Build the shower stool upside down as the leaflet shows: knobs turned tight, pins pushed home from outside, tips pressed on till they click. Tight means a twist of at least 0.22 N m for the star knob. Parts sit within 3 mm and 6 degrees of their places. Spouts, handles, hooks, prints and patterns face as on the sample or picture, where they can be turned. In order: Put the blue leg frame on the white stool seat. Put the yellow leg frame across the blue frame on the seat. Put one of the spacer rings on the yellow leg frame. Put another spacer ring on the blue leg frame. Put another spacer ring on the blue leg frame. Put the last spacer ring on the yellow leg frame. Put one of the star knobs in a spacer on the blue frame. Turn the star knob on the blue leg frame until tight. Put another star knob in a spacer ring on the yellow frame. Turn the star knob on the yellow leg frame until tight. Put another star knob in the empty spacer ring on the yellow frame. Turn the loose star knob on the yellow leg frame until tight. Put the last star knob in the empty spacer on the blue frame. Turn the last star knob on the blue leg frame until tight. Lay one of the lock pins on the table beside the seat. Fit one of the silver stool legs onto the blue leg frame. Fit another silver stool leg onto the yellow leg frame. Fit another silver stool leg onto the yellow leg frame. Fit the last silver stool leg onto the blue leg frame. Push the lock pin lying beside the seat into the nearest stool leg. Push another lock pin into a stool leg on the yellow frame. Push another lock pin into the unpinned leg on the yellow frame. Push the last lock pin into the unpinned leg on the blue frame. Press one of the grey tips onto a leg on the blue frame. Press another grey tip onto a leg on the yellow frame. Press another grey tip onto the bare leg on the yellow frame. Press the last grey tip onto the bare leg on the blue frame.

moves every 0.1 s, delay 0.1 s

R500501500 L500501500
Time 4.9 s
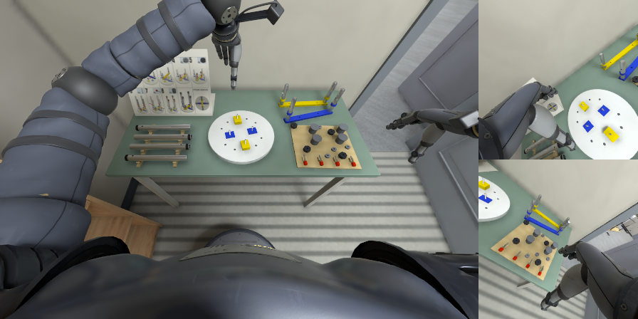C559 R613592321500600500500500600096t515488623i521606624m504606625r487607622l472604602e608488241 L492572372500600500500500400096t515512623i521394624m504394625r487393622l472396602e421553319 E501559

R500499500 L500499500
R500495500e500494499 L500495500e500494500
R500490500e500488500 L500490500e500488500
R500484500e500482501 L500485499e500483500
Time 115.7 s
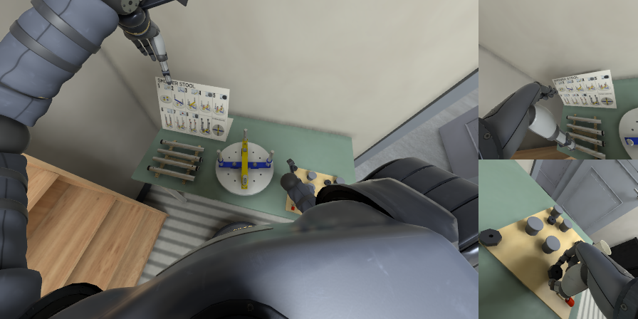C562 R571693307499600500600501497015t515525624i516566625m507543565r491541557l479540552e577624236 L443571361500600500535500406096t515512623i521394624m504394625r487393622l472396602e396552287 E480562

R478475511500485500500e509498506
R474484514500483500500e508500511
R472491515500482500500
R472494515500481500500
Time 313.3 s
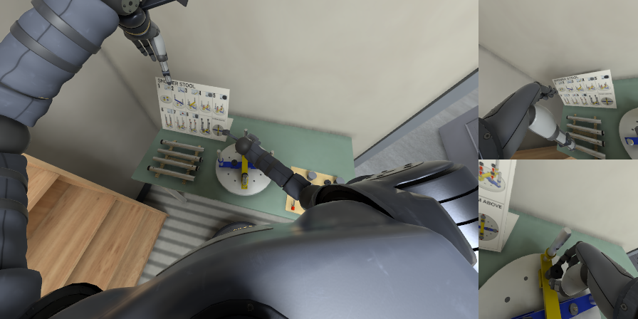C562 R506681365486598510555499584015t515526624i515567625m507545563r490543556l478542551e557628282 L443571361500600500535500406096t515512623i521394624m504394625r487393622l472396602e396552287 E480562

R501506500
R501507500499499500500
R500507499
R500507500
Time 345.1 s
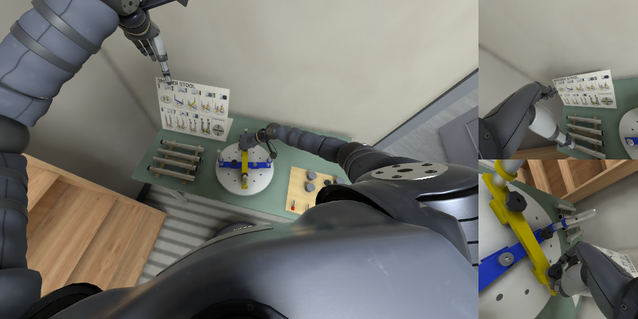C562 R504684365490593536403500474015t515526624i515567625m507544565r490540558l479540552e583606308 L443571361500600500535500406096t515512623i521394624m504394625r487393622l472396602e396552287 E480562

hold
Rm500501498r500501499l500501499
hold
hold
Rm500501500r500501499
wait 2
Rt501509498i502491498m500499501r500499501l500500501
Rt500496500i500504500m500499502r500499502l500499502
Rt498495500i502505500m500499503r500499503
Rt492497500i507503500r500500503l501499502
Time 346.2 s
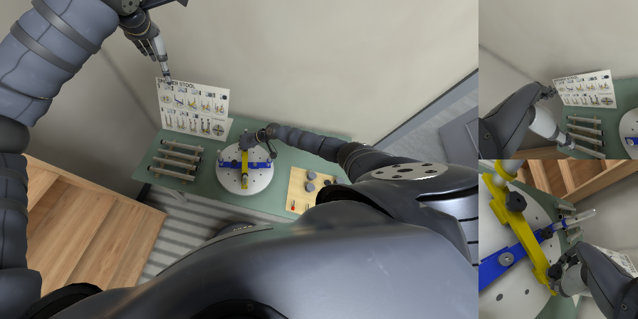C562 R504684365490593536403500474018t515524624i516569625m507544564r490541558l478541553e583606308 L443571361500600500535500406096t515512623i521394624m504394625r487393622l472396602e396552287 E480562

Rt486502500i514498500m500500502l501500502
Rt483507500i515493500m500500502r500500502
Rt489509500i511491500
Rt499512500i501489499l500500501
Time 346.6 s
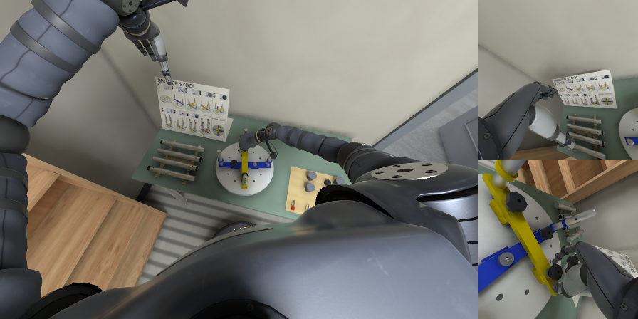C562 R504684365490593536403500474015t499526624i531567625m507544567r490541561l479541555e583606308 L443571361500600500535500406096t515512623i521394624m504394625r487393622l472396602e396552287 E480562

Rt509516499i493485496m500500501r500500501
Rt514517498i490483494
Rt515511499i491486495m500500501l500500501
Rt515510499r500500501
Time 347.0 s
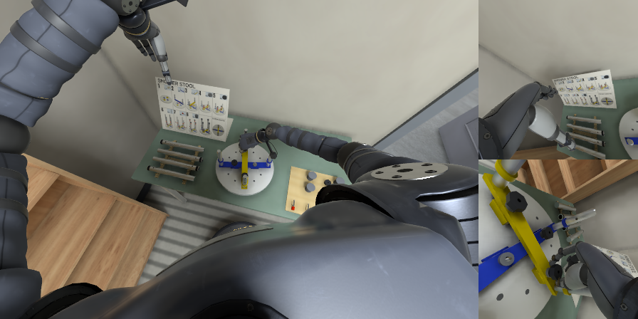C562 R504684365490593536403500474004t500533624i531561625m506544568r490541562l479541556e583606308 L443571361500600500535500406096t515512623i521394624m504394625r487393622l472396602e396552287 E480562

Rt516511497i492486494m500500501
Ri492485494
Rt515514495i492485493
Rt515515495i492484493
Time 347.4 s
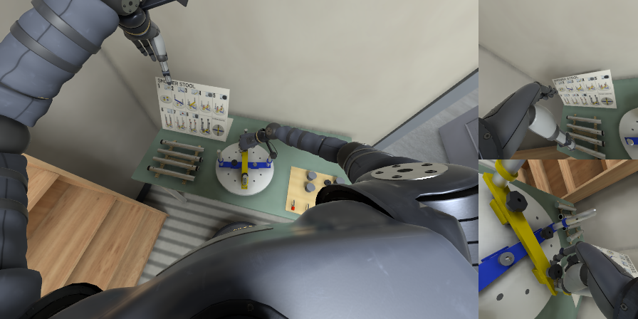C562 R504684365491593536403500474009t504530624i526564626m506544569r490541563l478541556e583606308 L443571361500600500535500406096t515512623i521394624m504394625r487393622l472396602e396552287 E480562

Rt515516494i493483493
Rt514517495i494482494
hold
Rt506516496i500483495
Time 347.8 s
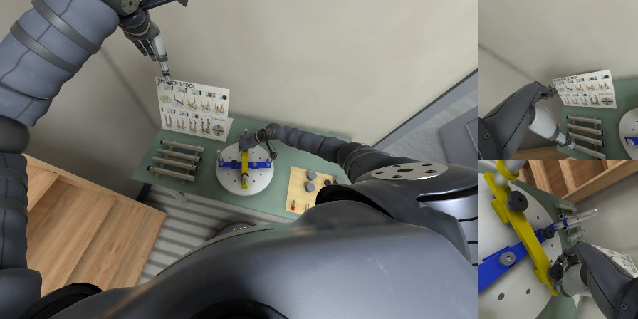C562 R504685365491593536403501474014t511527624i518567626m506544569r490541563l478541556e583606308 L443571361500600500535500406096t515512623i521394624m504394625r487393622l472396602e396552287 E480562

Rt503506498i500493498
Rt503496500i499503500
Rt503495500i499504500
Rt502496500
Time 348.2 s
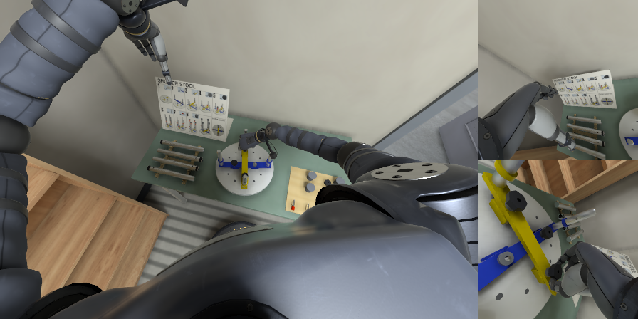C562 R504684365491593536403500474016t515525624i515568626m507544569r490541563l478541556e583606308 L443571361500600500535500406096t515512623i521394624m504394625r487393622l472396602e396552287 E480562

Rt500498500
Rt499499500
Rt499500500
Rm500500501
Rt499500500m500499504r500500502l500500502
Rr500499503
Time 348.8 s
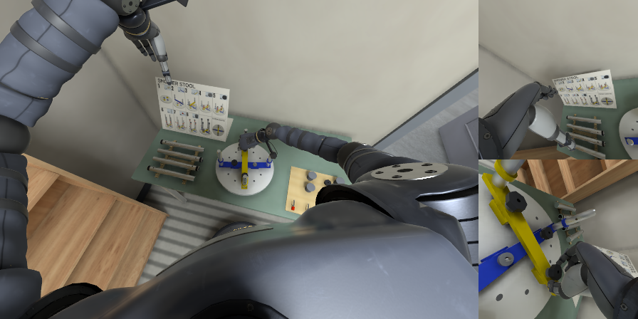C562 R504684365490593536403500474022t516521624i515572626m507544570r490541563l478541556e583606308 L443571361500600500535500406096t515512623i521394624m504394625r487393622l472396602e396552287 E480562

Rt499504500i500493499m500500504l501498503
hold
Rt500504500
Rt500501500i501500500
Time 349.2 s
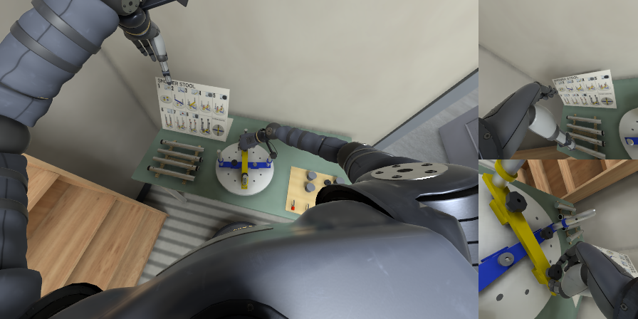C562 R504684365490593536403500474017t515524624i515568625m507543574r490540566l479539560e583606308 L443571361500600500535500406096t515512623i521394624m504394625r487393622l472396602e396552287 E480562

Rt500505499i501494499m500500499l500500499
Rt501512497i502487497m500500497r500500498l500500498
Rt501516496i502482495r500500497l501500497
Rm500500497
Rt501516496i503483495m500500497r500500497l501500497
Rm500500497r500500497
Rm500500497l500500498
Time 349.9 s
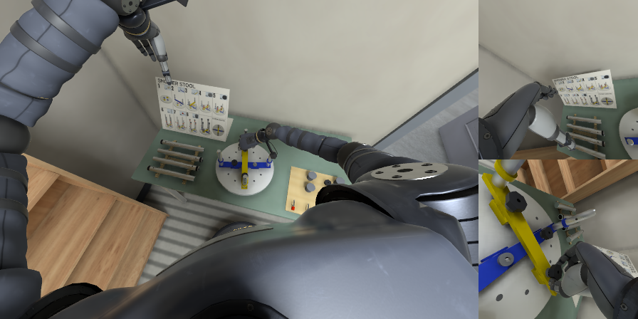C562 R504684365490593536403500474015t515526624i515567625m507544569r491539561l480539555e583606308 L443571361500600500535500406096t515512623i521394624m504394625r487393622l472396602e396552287 E480562

Rm500500497r500500497l500500498
hold
Rm500500497r500501497l500501498
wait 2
Rm500501498r499501499l500501499
hold
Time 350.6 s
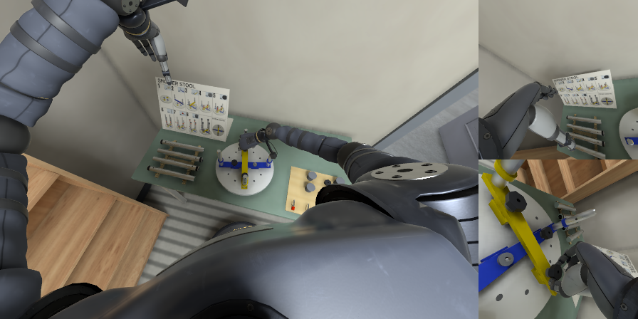C562 R504684365490593536403500474015t515526624i516567625m507545563r490542556l478541551e583606308 L443571361500600500535500406096t515512623i521394624m504394625r487393622l472396602e396552287 E480562

hold
Rt502516496r500502499l500501499
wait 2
Rt501515496i502485496m500500501r500499501l500500501
Rt500500499i500500499m500500502r500499502l500499502
Rt499495500i500505500m500500503r500499503
Rt495496500i505504500l501499502
Rt488500500i512500500m500500502r500500502l501500502
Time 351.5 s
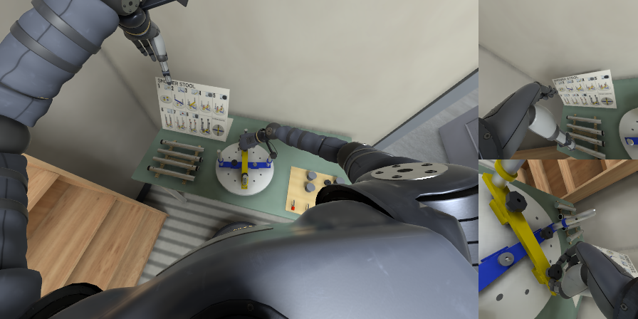C562 R504684365490593536403500474020t514522624i517571625m507545566r490541559l478540553e583606308 L443571361500600500535500406096t515512623i521394624m504394625r487393622l472396602e396552287 E480562

Rt484506500i516494500m500500502r500500502
Rt485508500i513492500
Rt494510500i505490499m500500502l500500501
Rt506514500i496487498r500499501
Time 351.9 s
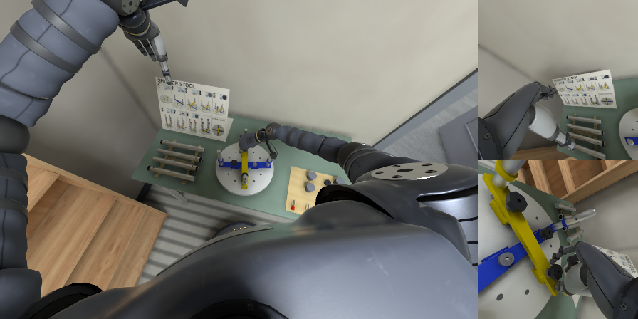C562 R504684365490593536403500474010t497529624i533563625m507544568r490541561l479541555e583606308 L443571361500600500535500406096t515512623i521394624m504394625r487393622l472396602e396552287 E480562

Rt513517498i491483495
Rt516511499l500500501
Ri491486495r500500501
Rt515511498m500500501
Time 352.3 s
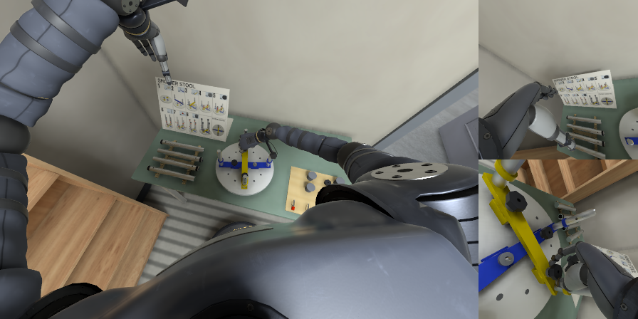C562 R504684365490593536403500474006t502532625i531561625m507544569r490540562l478540556e583606308 L443571361500600500535500406096t515512623i521394624m504394625r487393622l472396602e396552287 E480562

Rt514512497i490486494
Rt515513496
Rt515514495i491484493
Rt515516494i492483493
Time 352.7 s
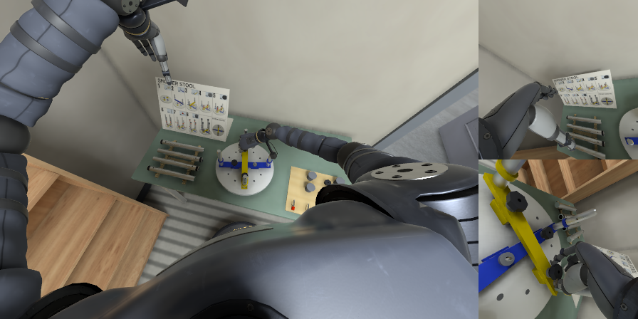C562 R504684365491593536403500474010t505529624i526565626m507544569r490540562l478541556e583606308 L443571361500600500535500406096t515512623i521394624m504394625r487393622l472396602e396552287 E480562

Rt514517494i493482493
Rt513518494
Rt507499500i497500499
Rt504497500i498502499
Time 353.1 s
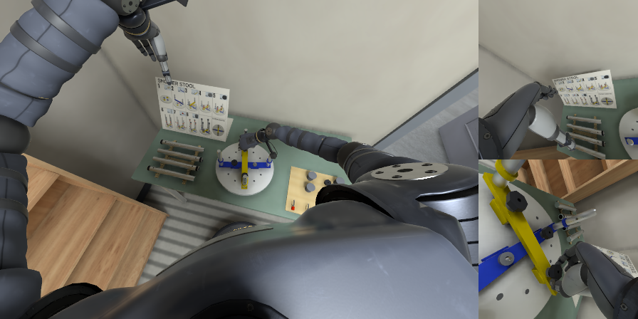C562 R504684365491593536403500474015t514526624i516567626m507544569r490540562l478541556e583606308 L443571361500600500535500406096t515512623i521394624m504394625r487393622l472396602e396552287 E480562

Rt503495500i498504499
Rt499496500i502503500
Rt491499500i509501500
Rt484504500i516496500
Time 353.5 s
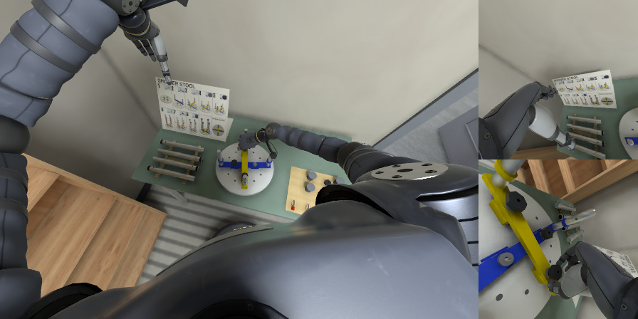C562 R504684365490593536403500474022t514521624i518571625m507544569r490540562l478541556e583606308 L443571361500600500535500406096t515512623i521394624m504394625r487393622l472396602e396552287 E480562

Rt482508500i516492500
Rt489510500i510491500
Rt501512500i500488499
Rt510516499i492484496
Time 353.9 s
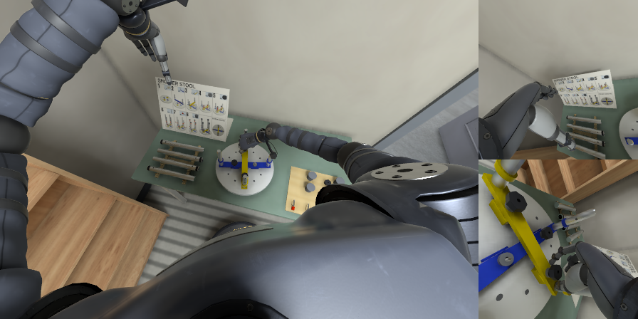C562 R504684365490593536403500474007t498531624i533562625m507544569r490540562l478541556e583606308 L443571361500600500535500406096t515512623i521394624m504394625r487393622l472396602e396552287 E480562

Rt514517497i490482494
Rt515511499i491486495
Rt515510498r500500501
Rt515511498i490486494
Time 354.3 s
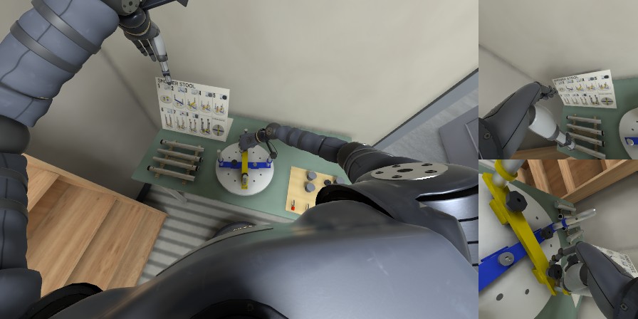C562 R504684365490593536403500474007t502532625i530562626m507544569r490540562l478541556e583606308 L443571361500600500535500406096t515512623i521394624m504394625r487393622l472396602e396552287 E480562

Rt515512496
Rt515514495i491485493
Rt515515495i492484493
Rt515516495i493482493
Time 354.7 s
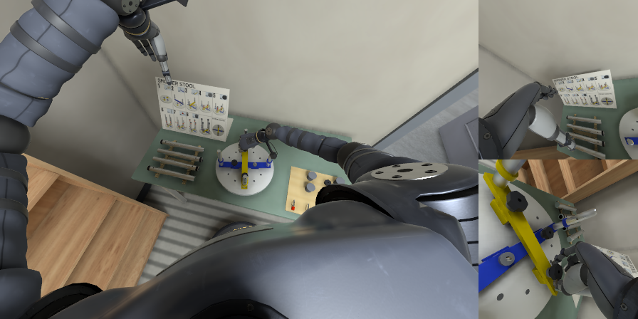C562 R504685365491593536403500474012t507528624i522566626m507544569r490540563l478541556e583606308 L443571361500600500535500406096t515512623i521394624m504394625r487393622l472396602e396552287 E480562

Rt514517495
hold
Rt505498500i498501500
Rt504495500i498504500
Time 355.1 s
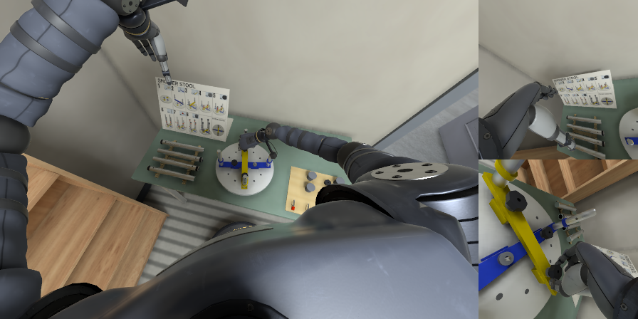C562 R504684365491593536403500474015t515526624i516567626m507544569r490540563l478541556e583606308 L443571361500600500535500406096t515512623i521394624m504394625r487393622l472396602e396552287 E480562

Rt502495500
Rt494497499i505502499
Rt486502500i513498500
Rt482507500i517494500
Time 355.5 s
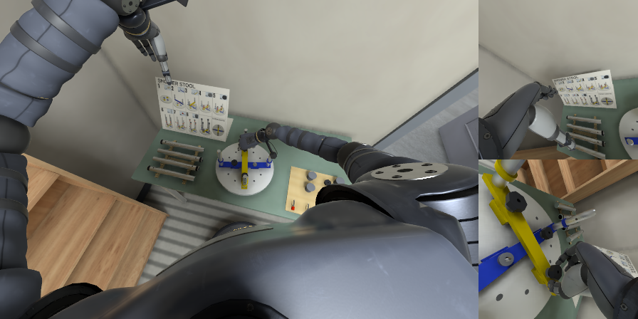C562 R504684365490593536403500474021t511521624i521570625m507545569r490540563l478541556e583606308 L443571361500600500535500406096t515512623i521394624m504394625r487393622l472396602e396552287 E480562

Rt486510500i513492500
Rt496511500i504489499
Rt507514499i495486497
Rt513517498i490483495
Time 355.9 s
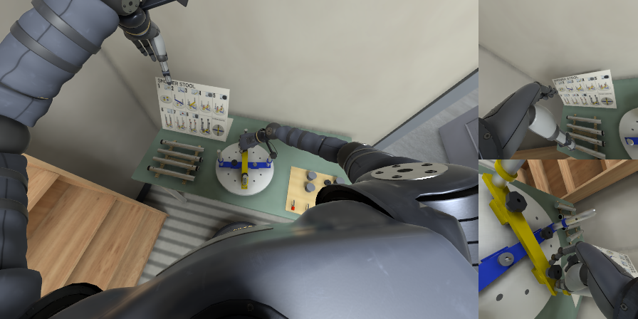C562 R504684365490593536403500474006t499532624i533561625m507544569r490540563l478541556e583606308 L443571361500600500535500406096t515512623i521394624m504394625r487393622l472396602e396552287 E480562

Rt515511499i491485495
Rt515510499
Rt515511498i491485494
Rt515512496
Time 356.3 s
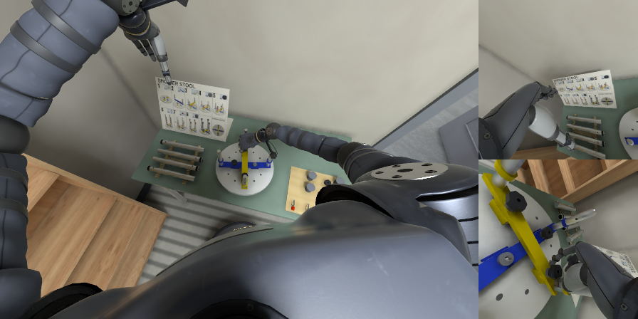C562 R504684365490593536403500474007t504531625i530562626m507544569r490540563l478541556e583606308 L443571361500600500535500406096t515512623i521394624m504394625r487393622l472396602e396552287 E480562

Rt514513495i491485493
Rt515515495i492484493
Rt514516495i492483493
Rt514517494
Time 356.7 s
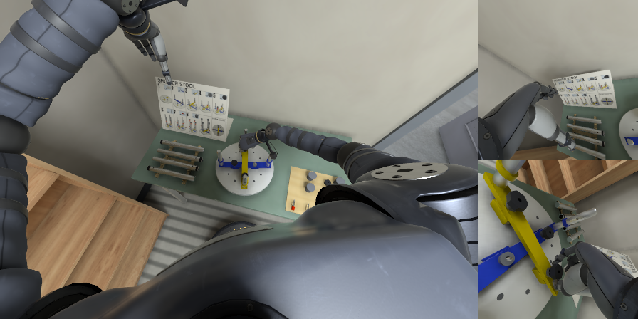C562 R504685365491593536403500474013t509528624i521567626m507544569r490540563l478541556e583606308 L443571361500600500535500406096t515512623i521394624m504394625r487393622l472396602e396552287 E480562

hold
Rt506499500i496500499
Rt504496500i497503499
Rt503495500i497504499
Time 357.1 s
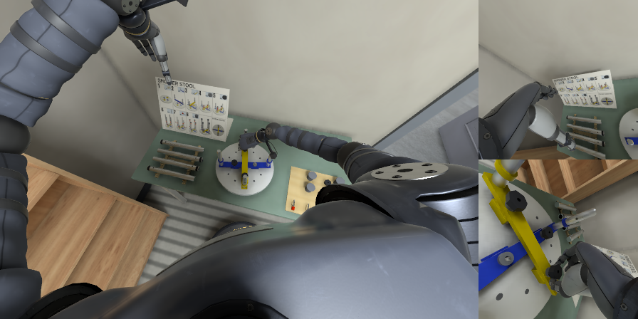C562 R504684365491593536403500474017t515524624i515569625m507545569r490540563l478541556e583606308 L443571361500600500535500406096t515512623i521394624m504394625r487393622l472396602e396552287 E480562

Rt498497500i503503500
Rt489500500i510500500
Rt483505500i517495500
Rt483508500i516492500
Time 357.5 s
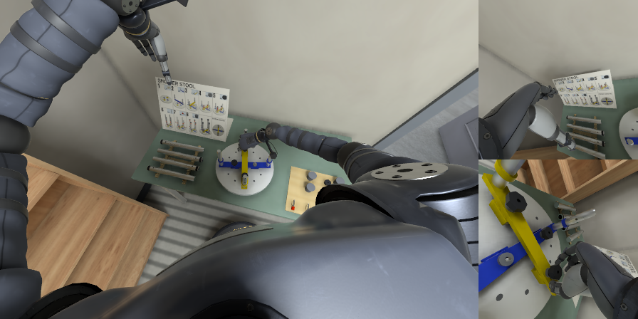C562 R504684365490593536403500474019t506523624i525570625m507544569r490540563l478541556e583606308 L443571361500600500535500406096t515512623i521394624m504394625r487393622l472396602e396552287 E480562

Rt491510500i508491500
Rt503513499i498487498
Rt512517498i491483495
Rt514516497i490482494
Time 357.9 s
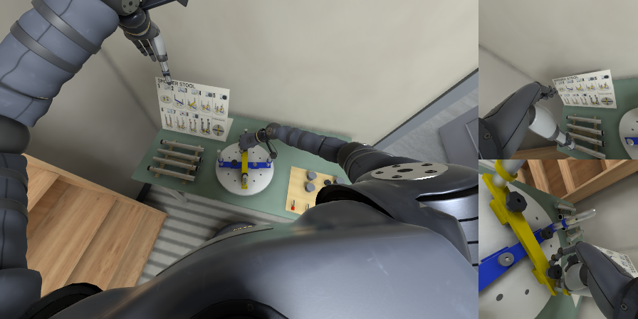C562 R504684365490593536403500474005t499533624i533561625m507544569r490540563l478541556e583606308 L443571361500600500535500406096t515512623i521394624m504394625r487393622l472396602e396552287 E480562

Rt515510499i491486495
Rt515510499
Rt515511498i490486494
Rt515513496i490485493
